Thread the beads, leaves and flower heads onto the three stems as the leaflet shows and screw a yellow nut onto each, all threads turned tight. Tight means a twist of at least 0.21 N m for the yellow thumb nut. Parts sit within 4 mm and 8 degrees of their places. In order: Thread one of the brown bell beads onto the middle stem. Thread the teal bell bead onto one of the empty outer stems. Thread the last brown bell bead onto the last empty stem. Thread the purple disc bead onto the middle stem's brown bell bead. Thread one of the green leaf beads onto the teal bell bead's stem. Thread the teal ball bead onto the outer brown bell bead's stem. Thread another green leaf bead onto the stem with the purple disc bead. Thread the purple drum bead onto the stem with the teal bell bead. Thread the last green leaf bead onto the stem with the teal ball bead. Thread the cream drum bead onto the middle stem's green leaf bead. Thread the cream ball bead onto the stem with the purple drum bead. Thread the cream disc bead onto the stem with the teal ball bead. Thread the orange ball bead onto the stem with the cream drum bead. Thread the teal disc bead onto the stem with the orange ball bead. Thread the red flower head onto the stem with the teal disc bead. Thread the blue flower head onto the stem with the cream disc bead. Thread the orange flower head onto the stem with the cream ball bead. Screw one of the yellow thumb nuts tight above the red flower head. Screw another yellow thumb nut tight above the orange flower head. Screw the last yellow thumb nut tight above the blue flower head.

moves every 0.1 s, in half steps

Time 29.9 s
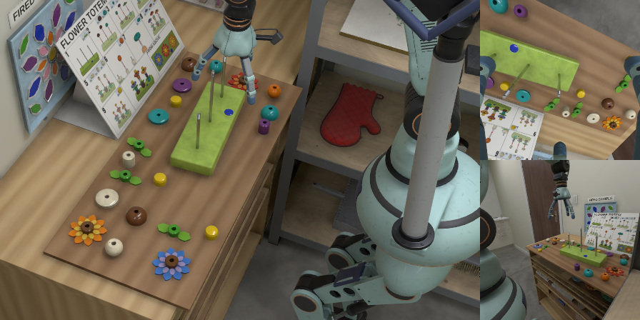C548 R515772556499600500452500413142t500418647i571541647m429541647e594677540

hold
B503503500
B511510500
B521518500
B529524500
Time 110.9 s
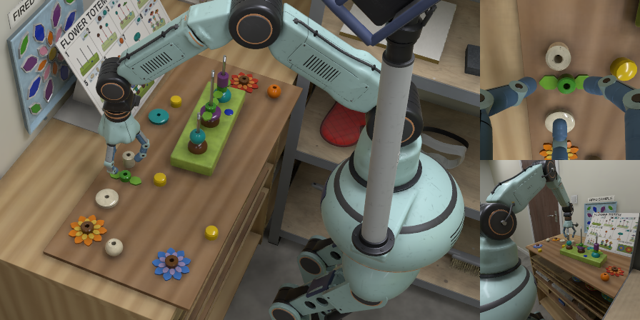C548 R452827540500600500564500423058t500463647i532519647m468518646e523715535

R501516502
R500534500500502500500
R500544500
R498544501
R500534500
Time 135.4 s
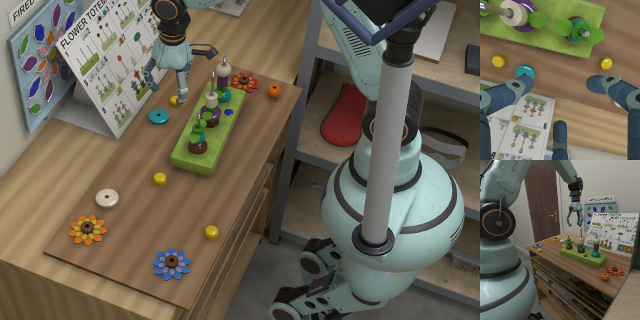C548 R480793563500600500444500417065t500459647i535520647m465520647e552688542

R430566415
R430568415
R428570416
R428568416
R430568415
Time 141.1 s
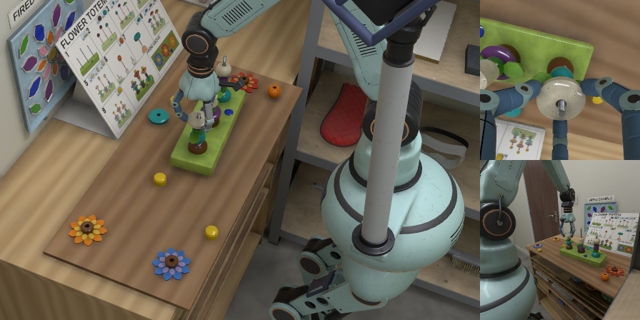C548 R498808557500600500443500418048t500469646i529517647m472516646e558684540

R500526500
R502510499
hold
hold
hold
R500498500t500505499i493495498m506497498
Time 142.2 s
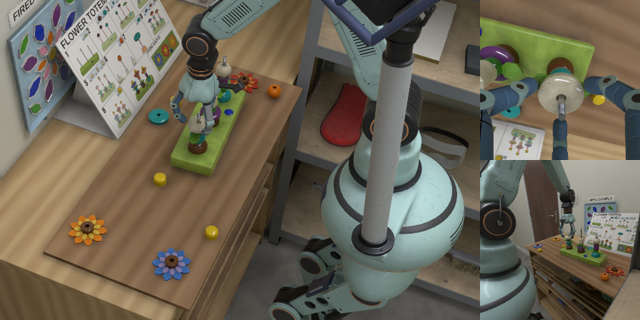C548 R498807557500600500443500418060t500462647i534520647m468519647e557684541

R500428500i502501500
R501400502
R507394508i500500499
R514402517
R527422533
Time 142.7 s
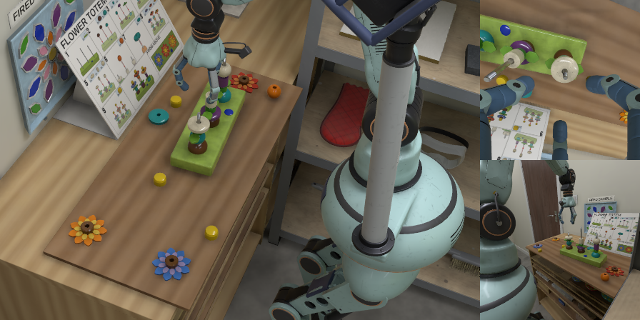C548 R500781559499600500443500418064t500460647i535520646m466520647e571677537

R541444552499502498500
R559470570499504498500
R569494581500504500500
R575520588500504500500
R575542588501504497500
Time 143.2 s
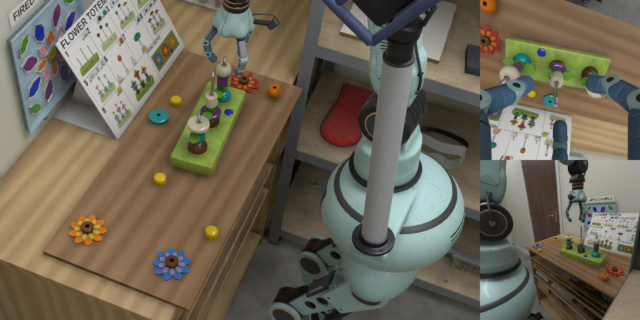C548 R517779580499600499440499420064t500460647i535520646m466520647e581675537

R570564583501504497500
R566580578502504499500
R564592572502504499500
R561598569502504499500
R561600569502506499500
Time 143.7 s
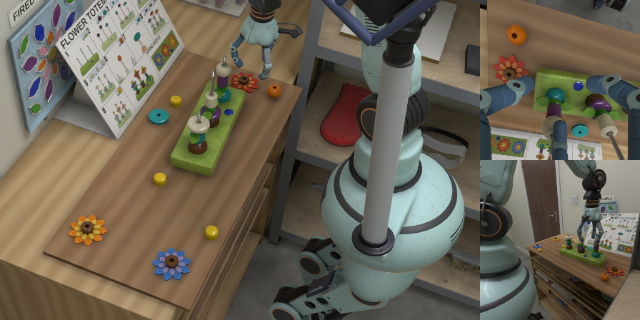C548 R534801600500600499437499422064t500460647i535520646m466520647e574679549

R561600569
R559596568504504499500
R555592563504504499500
R543574552
R532554536
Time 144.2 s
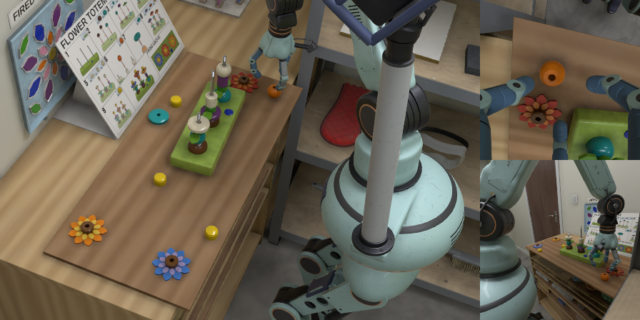C548 R548824617500600499435500424064t500460647i535520646m466520647e569690570

R518528517
R506510505
R500502500
hold
R500504500t500506500i496498500m504497500
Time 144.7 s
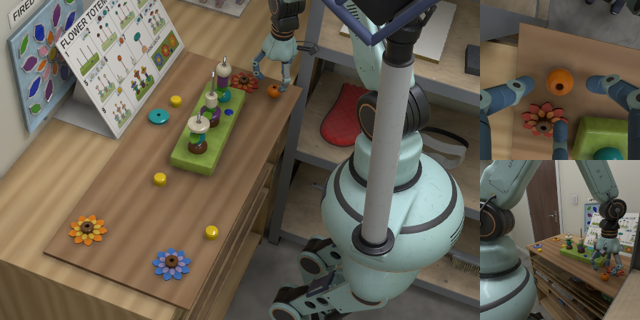C548 R550826618500600500435500424064t500460647i535520646m466520647e568692573

R500518500
R501534502i496498500m504497500
R501544502t500501500i499499500m501500500
R500546500t500506498i494496498m507496498
R500536500t500501500i498499500m502499500
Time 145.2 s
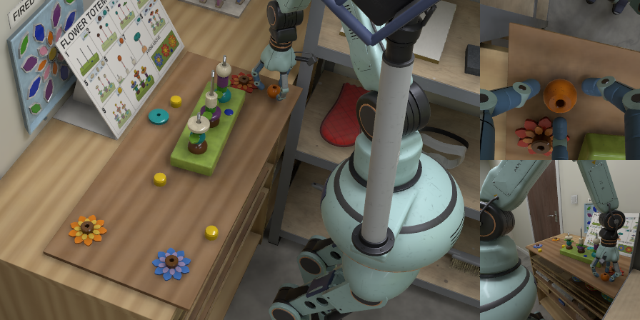C548 R550836619500600500435500424049t500468646i529517646m472516646e565697579

R500522500t500505499i495497499m506497499
R500510500t500498501i501500501m498501501
hold
R500500500
hold
Rt500506500i495498500m505497500
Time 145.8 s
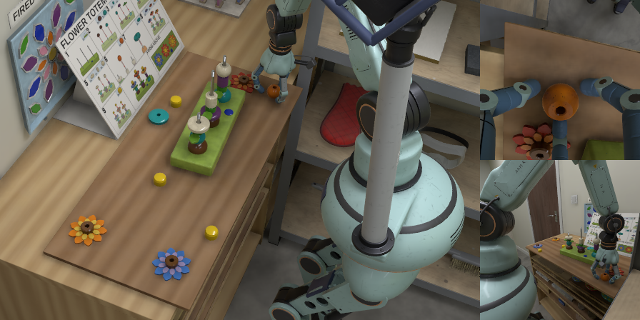C548 R550838619500600500435500424050t500467647i529516646m471516647e564699581

Rt500512500i490495500m510494500
Rt500513500i490495500m511494500
Rt500506500i490495500m509495500
Rt500502498i497498498m503498498
Rt500505497i493495496m507496496
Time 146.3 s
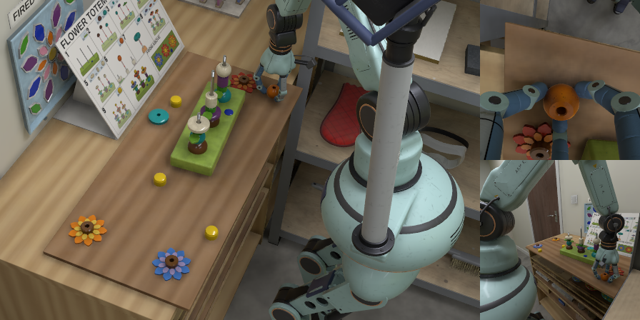C548 R550838619500600500435500424035t500475648i523513648m478513648e564699580

R500502500t500509495i489493493m511494493
Ri489494495
R500496500m510495495
R500476500
R497450497
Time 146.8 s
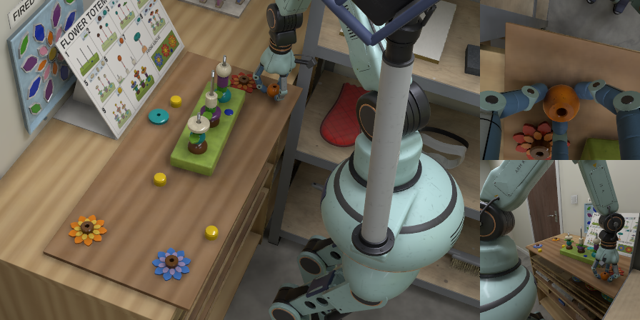C548 R550836619500600500435500424034t500476646i522513646m478512646e565698579

R489424491
R478406482
R464400471
R452400460
R443404453
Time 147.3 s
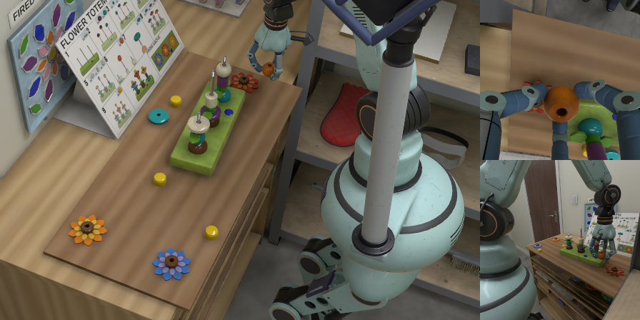C548 R542812612500600501435501424034t500476646i522513646m478512646e571684562

R438410448
R430418444
R425422440
R424430436
R419438435
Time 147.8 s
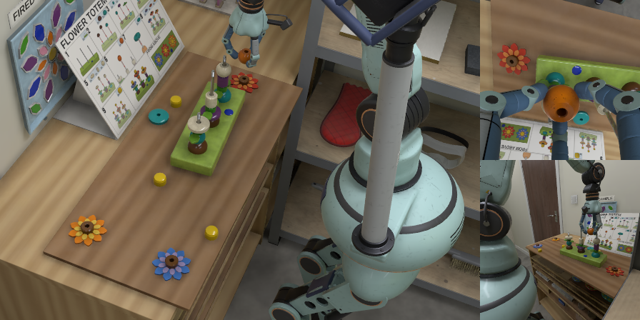C548 R524789596500600501435501424034t500476646i522513646m478512646e575678546

R419452435
R422466438
R436482449
R455496464
R477500480
